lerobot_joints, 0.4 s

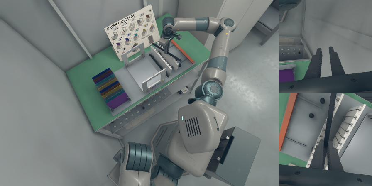R joints 102 82 -94 116 -85 97 -138, 455 -506 1000, 0 -1 -100, 15 99 -1, 11. L joints 12 141 52 136 -36 95 -124, 248 285 1304, 24 37 -90, 6 92 39, 20. Torso joints 686. Base. Camera 147 148 1948, 29 -25 -92, -83 -54 -12
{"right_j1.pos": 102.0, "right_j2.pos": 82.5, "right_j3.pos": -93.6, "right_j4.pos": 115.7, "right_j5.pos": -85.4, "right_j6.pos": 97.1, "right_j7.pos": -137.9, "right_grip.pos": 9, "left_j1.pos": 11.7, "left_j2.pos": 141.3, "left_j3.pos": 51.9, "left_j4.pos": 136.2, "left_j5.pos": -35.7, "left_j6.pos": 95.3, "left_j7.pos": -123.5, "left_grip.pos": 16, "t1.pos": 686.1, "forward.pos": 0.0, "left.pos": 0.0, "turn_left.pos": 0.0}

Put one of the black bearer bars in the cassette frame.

{"right_j1.pos": 102.6, "right_j2.pos": 69.4, "right_j3.pos": -95.9, "right_j4.pos": 116.8, "right_j5.pos": -83.6, "right_j6.pos": 93.3, "right_j7.pos": -134.3, "right_grip.pos": 0, "left_j1.pos": 11.8, "left_j2.pos": 141.3, "left_j3.pos": 51.9, "left_j4.pos": 136.1, "left_j5.pos": -35.6, "left_j6.pos": 95.4, "left_j7.pos": -123.5, "left_grip.pos": 16, "t1.pos": 685.4, "forward.pos": 0.1, "left.pos": 0.1, "turn_left.pos": 0.0}
